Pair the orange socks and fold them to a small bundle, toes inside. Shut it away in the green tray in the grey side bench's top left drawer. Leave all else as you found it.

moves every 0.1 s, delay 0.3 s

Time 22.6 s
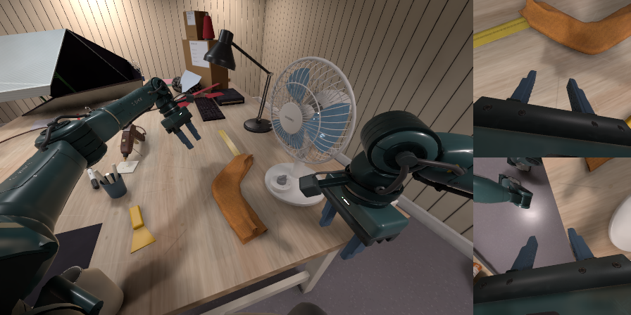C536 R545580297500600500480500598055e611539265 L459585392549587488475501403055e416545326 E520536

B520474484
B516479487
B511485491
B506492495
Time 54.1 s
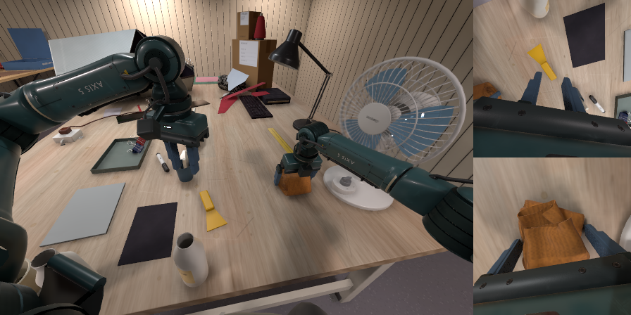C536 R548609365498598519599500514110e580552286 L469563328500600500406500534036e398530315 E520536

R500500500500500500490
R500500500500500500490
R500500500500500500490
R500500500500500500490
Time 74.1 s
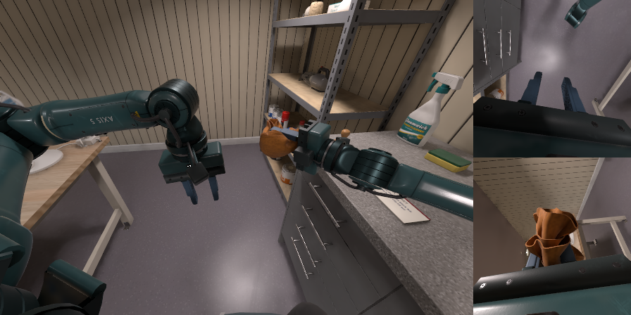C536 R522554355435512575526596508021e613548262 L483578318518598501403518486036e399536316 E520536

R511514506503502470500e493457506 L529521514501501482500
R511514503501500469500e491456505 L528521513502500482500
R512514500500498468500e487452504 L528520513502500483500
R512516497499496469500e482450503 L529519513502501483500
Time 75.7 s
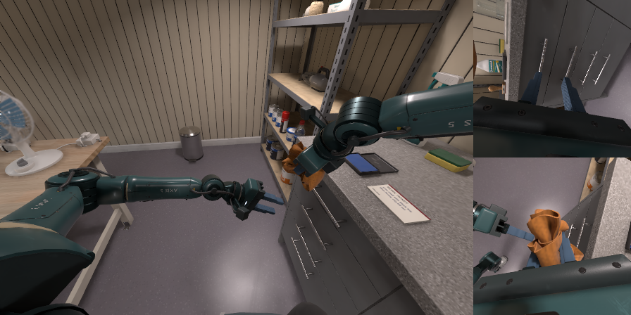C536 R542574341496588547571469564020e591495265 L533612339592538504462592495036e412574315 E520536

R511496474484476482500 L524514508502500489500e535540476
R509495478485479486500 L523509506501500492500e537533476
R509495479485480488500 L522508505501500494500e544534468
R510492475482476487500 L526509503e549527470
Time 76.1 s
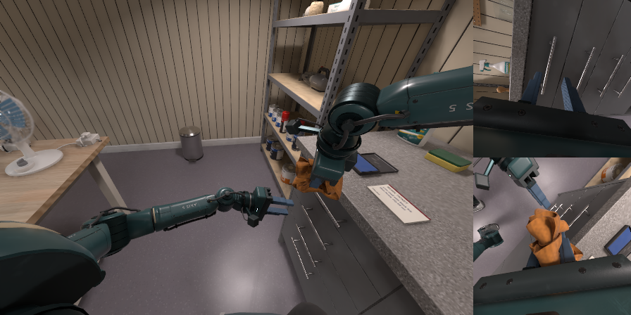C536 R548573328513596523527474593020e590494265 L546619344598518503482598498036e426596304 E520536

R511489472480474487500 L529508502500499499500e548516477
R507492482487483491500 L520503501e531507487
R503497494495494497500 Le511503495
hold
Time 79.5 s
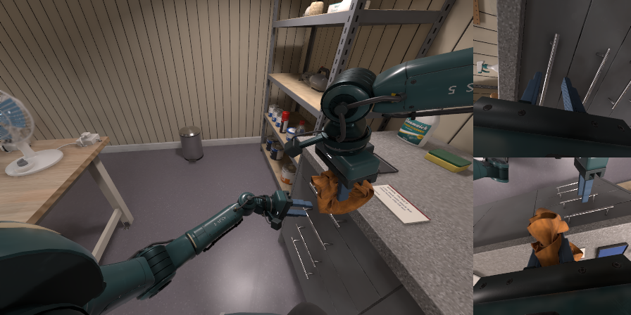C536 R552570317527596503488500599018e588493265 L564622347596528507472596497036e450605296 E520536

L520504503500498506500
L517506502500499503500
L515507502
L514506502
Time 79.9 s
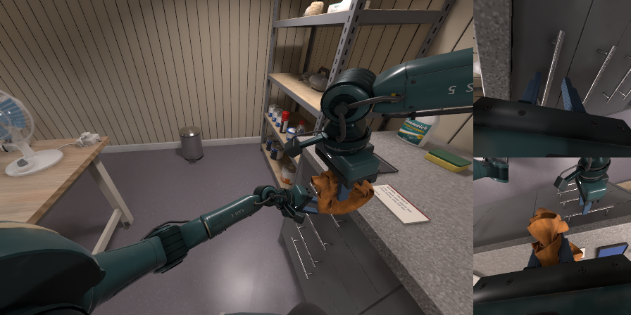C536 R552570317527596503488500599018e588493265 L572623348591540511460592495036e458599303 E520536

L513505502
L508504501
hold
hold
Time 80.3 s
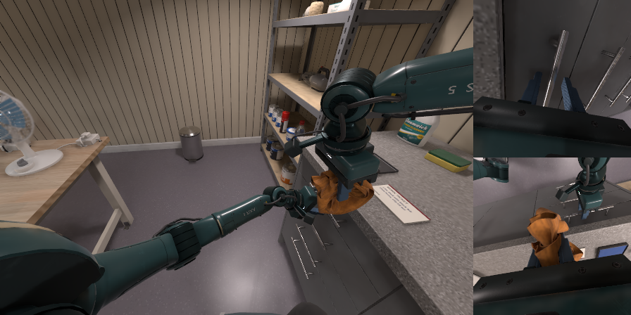C536 R552570317527596503488500599018e588493265 L579626349591541510459591495036e465597303 E520536

hold
hold
L500500500500500500464
hold
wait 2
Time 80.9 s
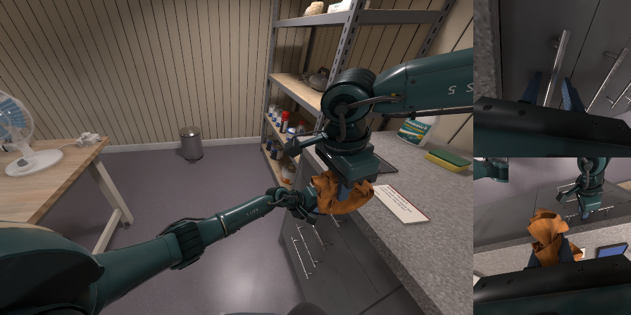C536 R552570317527596503488500599018e588493265 L579626349591541511460591495036e466597303 E520536

hold
hold
hold
hold
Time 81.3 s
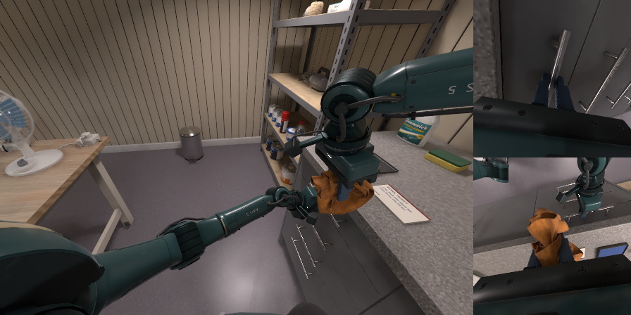C536 R552570317527596503488500599018e588493265 L579626349591541511460591495012e466597303 E520536

L496500499
L486500498
L473500496
L459500494
L452500493
L451500493
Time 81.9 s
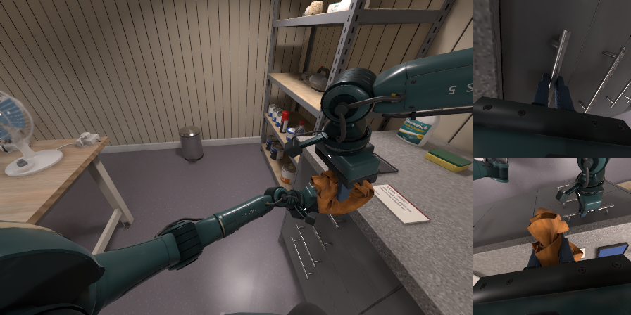C536 R552570317527596503488500599018e588493265 L574626348591541511460591495012e460599302 E520536

L451500493
L451500493
L451500492
L451500492
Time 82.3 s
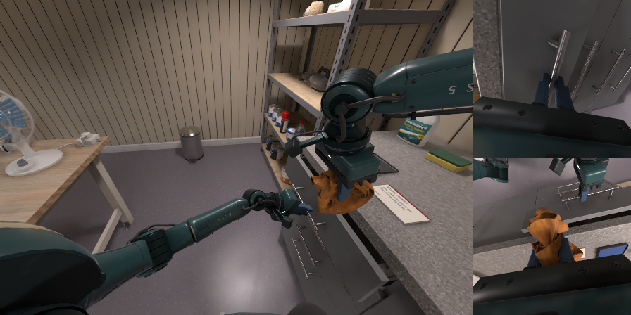C536 R552570317527596503488500599018e588493265 L556626346591540511460591495012e439603300 E520536

L451500492
L451500492
L451500492
L451500491
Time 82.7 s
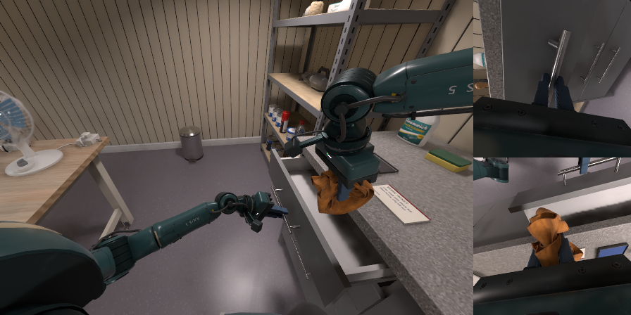C536 R552570317527596503488500599018e588493265 L534626343591540512460592495012e419601294 E520536

L451499491
L451499491
L451499491
L451499491
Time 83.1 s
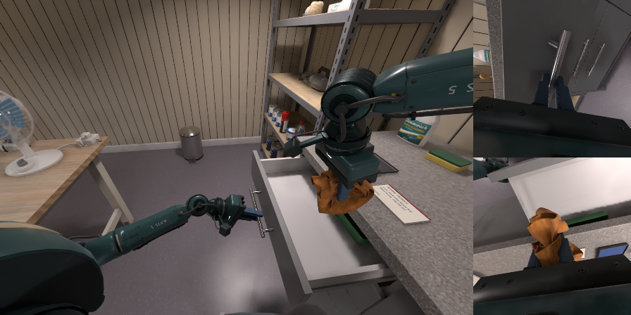C536 R552570317527596503488500599018e588493265 L512626340591540512460592495012e401595287 E520536

L452499491
L452499491
L454498491500501500500
L461498492
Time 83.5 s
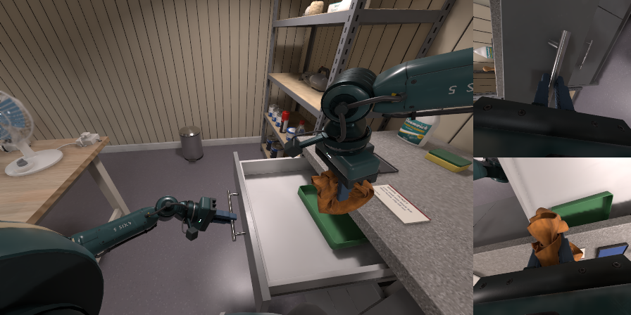C536 R552570317527596503488500599018e588493264 L490626338591540512460591495012e387587277 E520536

L468498493
L474498493
L480498494500501500500
L490498495
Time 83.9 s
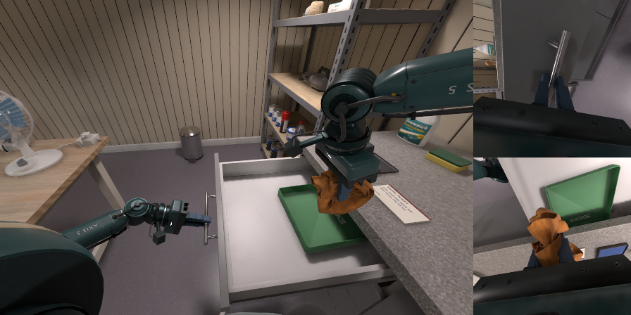C536 R552570317527596503488500599018e588493264 L469626335591541512460591495012e383585266 E520536

hold
hold
R496512513500500501500 Le508510494
R492524526500500502500
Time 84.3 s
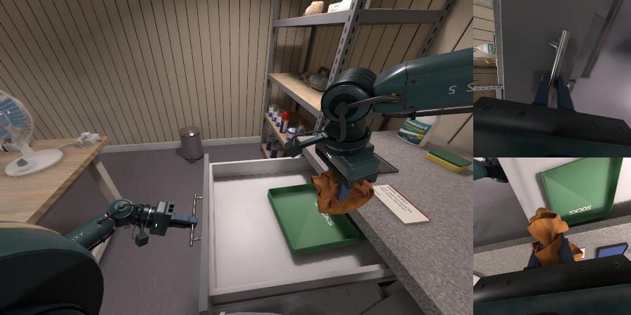C536 R552570317527596503488500599018e588493264 L464627334590541512459591495012e385589260 E520536

R490530531500499502500 L501498497
R490529532500499502500
R491529532500500502500
R492530530501500502500
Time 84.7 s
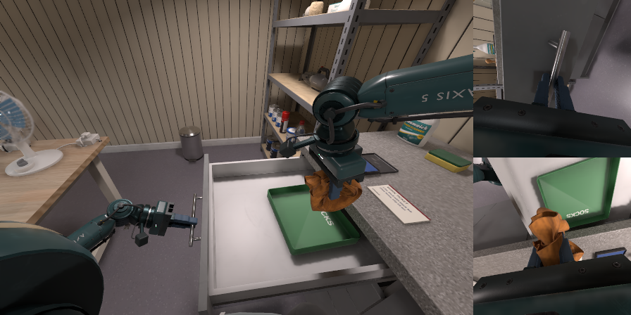C536 R550576324526597503488500599018e584499272 L464627334590541512459591494012e387591259 E520536

R494533527501500503500
R498536523500499504500e490528515
R504539516500499504500
R508541509501500503500
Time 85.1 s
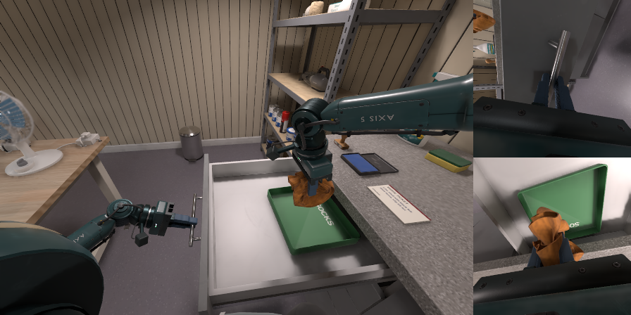C536 R546590338522597502488500599018e577512282 L464627334590542512459591494012e387591259 E520536

R512541504501500503500
R513538502500500503500
R513531502500500503500
R512526501500500503500
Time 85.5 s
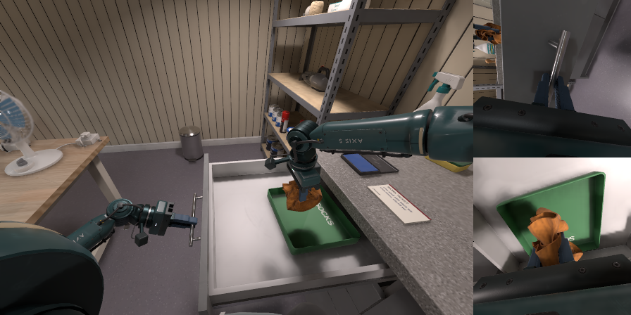C536 R548607344517598502488500599018e578524286 L464626334590542512459591494012e386591259 E520536

R511521501
R510519501500499502500e508519499
R510518501e509520498
R511517501500500502500e506514498
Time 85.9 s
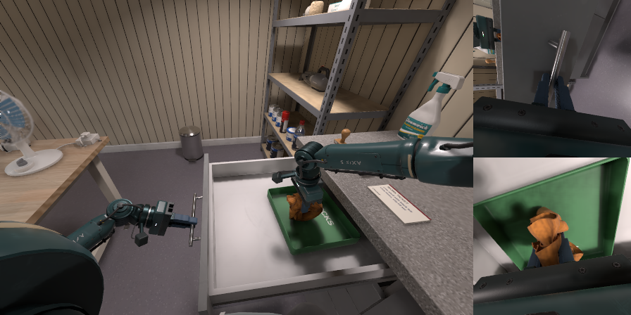C536 R554622345513599501488500599018e580532286 L464626334590542512459591494012e386591259 E520536

R506510501e502507499
Re502504499
hold
R501500499
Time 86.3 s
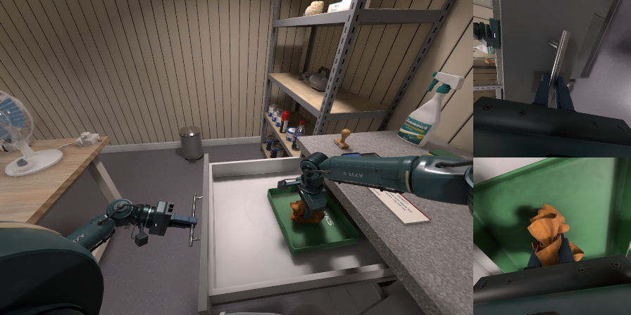C536 R558629346510599501487500599018e583539286 L464627334590541512459591494012e387591259 E520536

hold
R501500499500500499540
R501500500500500499540
R500500500500500500540
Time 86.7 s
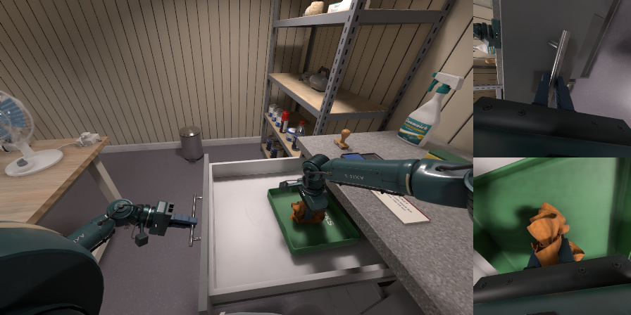C536 R558629346510599501487500599018e583539286 L464627334590541512459591494012e387591259 E520536

R499500500501500500540
R500499499501500500540
R500499499500500500540
R500499500500500500532
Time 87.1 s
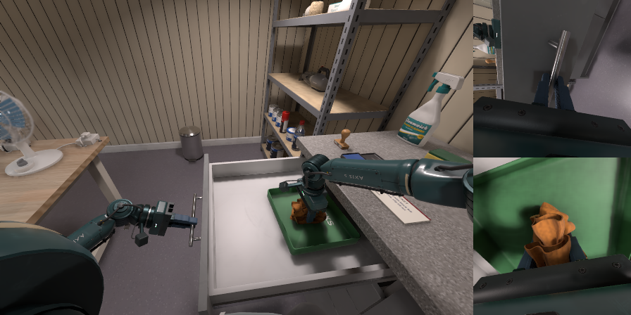C536 R558629346511599502487500599054e583539286 L464627334590541512459591494012e387591259 E520536

hold
hold
hold
R500498499
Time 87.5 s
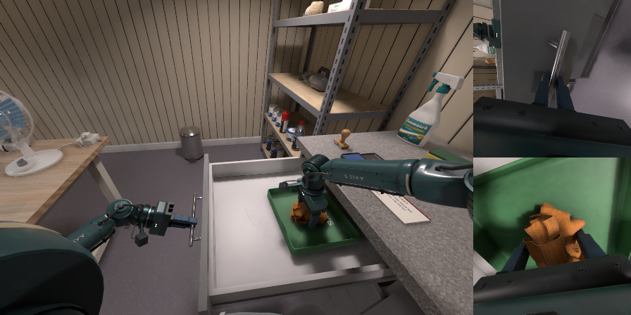C536 R559629346511599502487500599089e583539286 L464627334590541512459591494012e387591259 E520536

R499490499
R498481499
R497474499
R495469499
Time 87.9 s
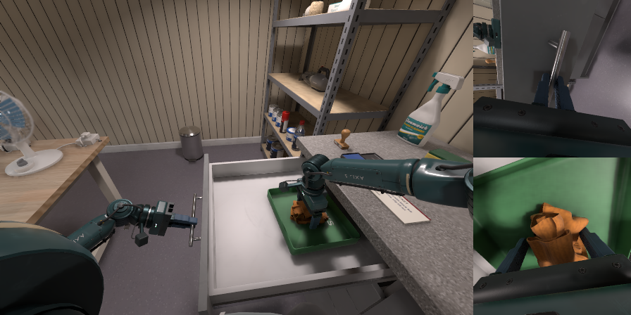C536 R558628346511599502487500599090e584538285 L464627334590541512459591494012e387591259 E520536

R491462498
R487456497
R484454497e494472497
R484458497
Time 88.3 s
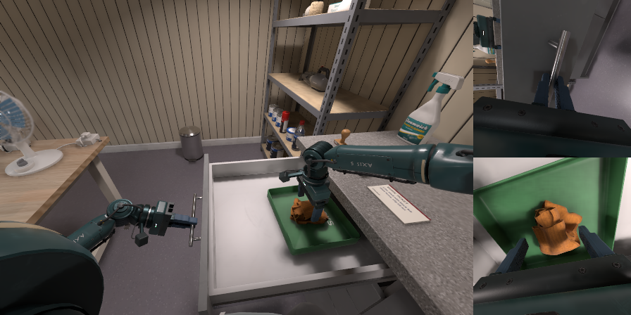C536 R556614345511599502487499599090e585530284 L464627334590541512459591494012e387591259 E520536

R489474498
R496491499
hold
hold
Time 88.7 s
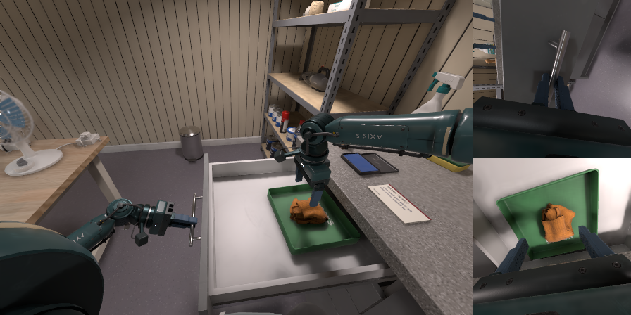C536 R549597344511599502487499599090e583520283 L464626334590541512459591494012e387591259 E520536

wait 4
R500497497 L504498497
R495484484500501501500 L522498499
R491470471499501503500 L542498501
R490466464499500503500 L553498502
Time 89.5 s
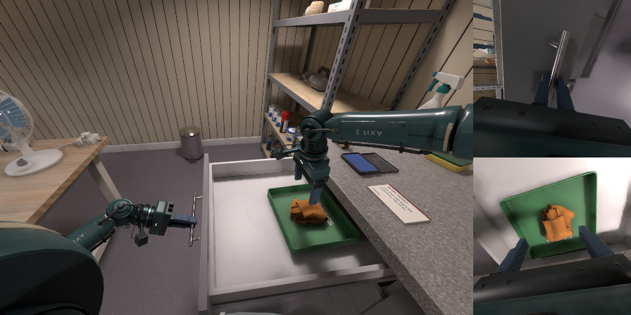C536 R549596343511599502487500599090e583519283 L465626334590542512459591494012e387591259 E520536

R489467462499500503500 L553498502
R486470459499500504500e514476479 L551497502
R485475455499500504500e514478478 L551497502
R485482452499500504500e514483479 L552497501
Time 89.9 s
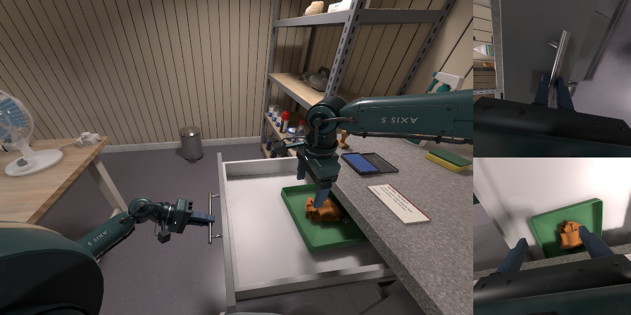C536 R545583330507600501488500599090e589509275 L483626337590542512459591494012e393596268 E520536

R486488454498500504500e513488482 L552497501
R491494471e507493489 L552497501
L552497501
L553497501
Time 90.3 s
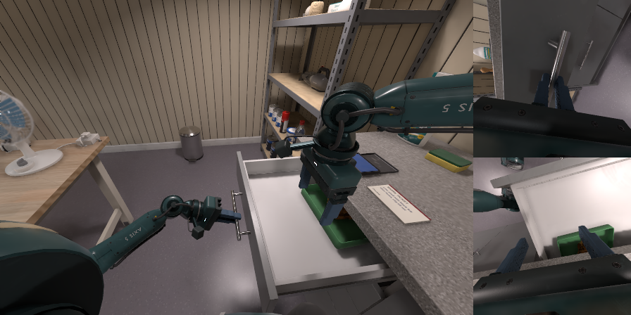C536 R538575311501600500487500599090e596501266 L505626339590542512458591495012e405603277 E520536

R501500499500500501500 L553497501e543511514
L553496501500502498500e544509512
L553496501
R500500500 L553496500
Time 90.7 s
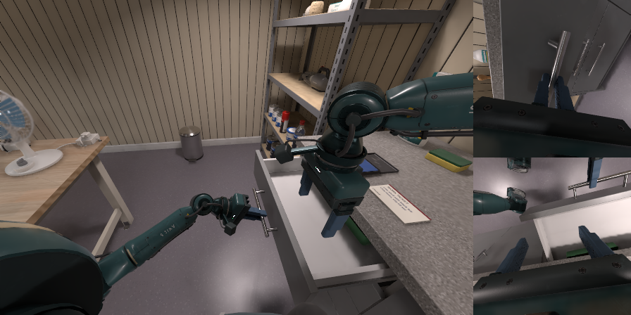C536 R537574308500600500487500599090e596501265 L526626342590542512458591495012e422608285 E520536

L553496500
L554496500
L553496500
L551495500e545492507
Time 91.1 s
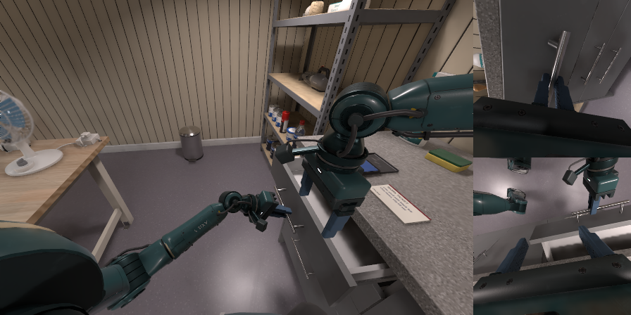C536 R537574308500600500487500599090e596501265 L548626345590542511459591495012e440608291 E520536

L547495499
L538495498
L528495497500501498500
L521495495
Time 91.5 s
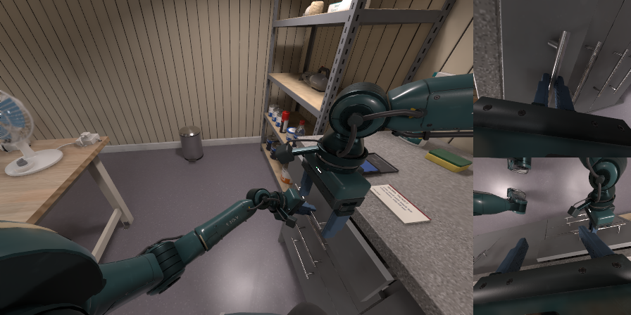C536 R537574308500600500487500599090e596501265 L568626347590542511459591495012e459604295 E520536

L517495495
L516495495
L515495495
L510495494
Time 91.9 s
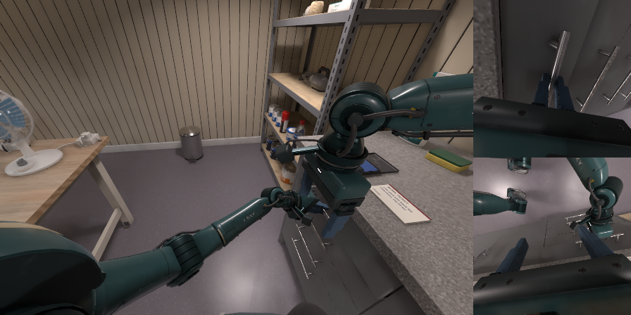C536 R537574308500600500487500599090e596501265 L577626348590541511459591495012e467601297 E520536

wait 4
R499499499
hold
hold
R500499498
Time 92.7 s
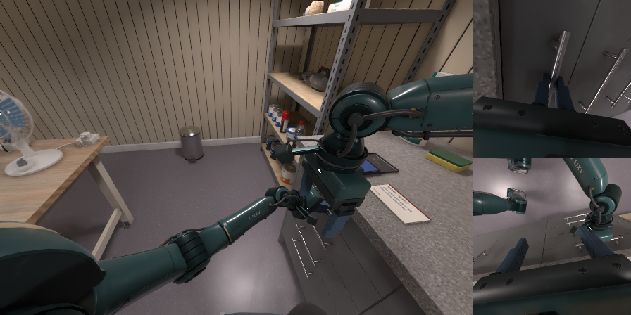C536 R537574308500600500487500599090e596501265 L579626348590541511459591495012e469600297 E520536

hold
R500499499 L506495493500501499528
hold
L506496495
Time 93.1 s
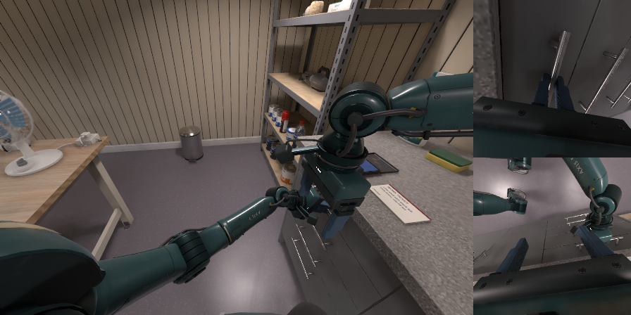C536 R537574308500600500487500599090e596501265 L579626348590541511459591495012e469600297 E520536

L501499499
hold
L497499500
L495498500
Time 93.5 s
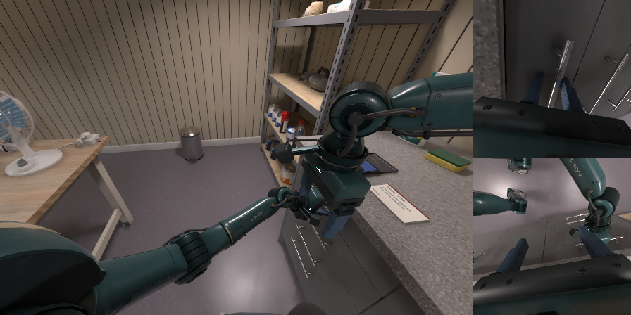C536 R537574308500600500487500599090e596501265 L581624347591540510460592495040e470600297 E520536

L490496499
L484493498
L477490497
L472488497e475509496
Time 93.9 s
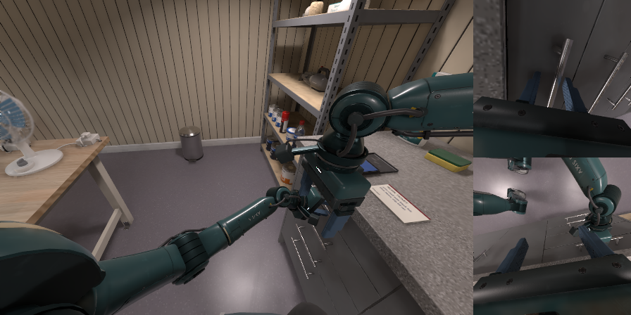C536 R537574308500600500487500599090e596501265 L578623347591540510460591495040e467601297 E520536

L466485496e470509495
L462482495e465508496
L459482495e464506497
L462483496e467504497
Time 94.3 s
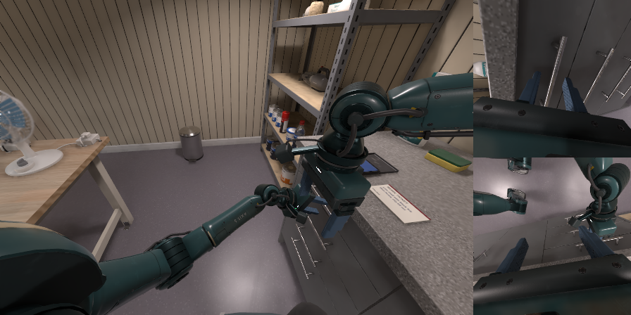C536 R537574308500600500487500599090e596501265 L566618345591540510460591495040e456605296 E520536

L477489498
L493497499
L500500500
hold
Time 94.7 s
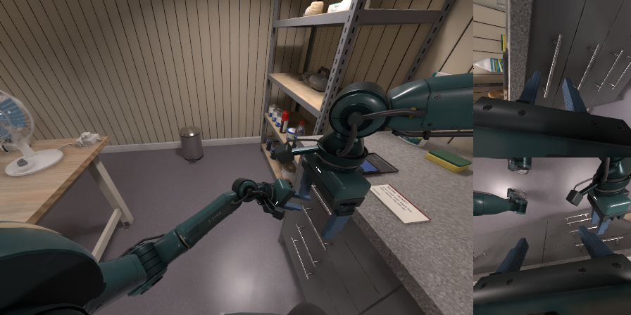C536 R537574308500600500487500599090e596501265 L551611344591540511460592495040e442607294 E520536

hold
hold
hold
hold
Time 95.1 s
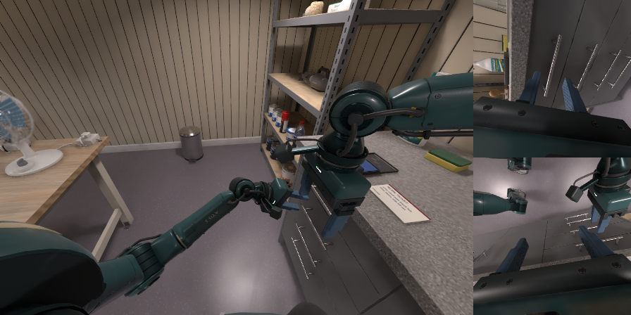C536 R537574308500600500487500599090e596501265 L551611344591540510460592495040e442607294 E520536

hold
hold
hold
hold
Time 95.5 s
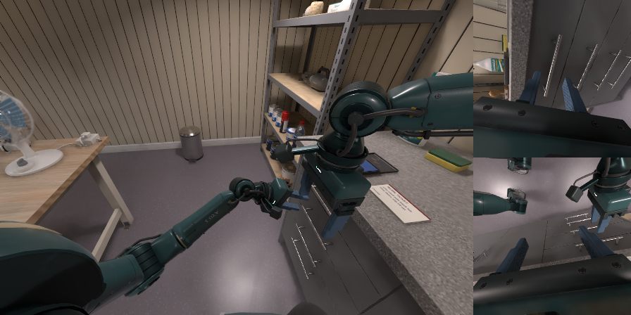C536 R537574308500600500487500599090e596501265 L551612344591540510460592495040e442607294 E520536

done
